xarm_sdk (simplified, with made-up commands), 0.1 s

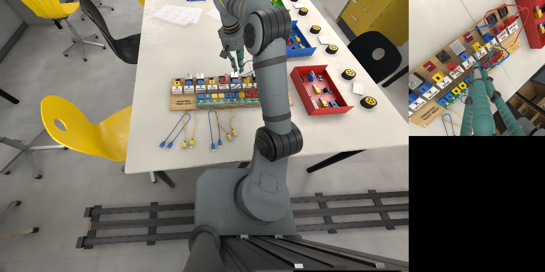R 646 2 159, 6 -32 -95, 20 -92 32, 20. Base. Head 0 63. Camera 3 169 699, 45 0 -89, 0 -100 0
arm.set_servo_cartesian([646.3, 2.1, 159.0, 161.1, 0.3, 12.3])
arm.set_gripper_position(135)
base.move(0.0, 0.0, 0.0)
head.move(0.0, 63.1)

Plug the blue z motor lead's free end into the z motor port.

arm.set_servo_cartesian([668.5, 10.1, 124.5, 154.3, 0.3, 6.5])
arm.set_gripper_position(3)
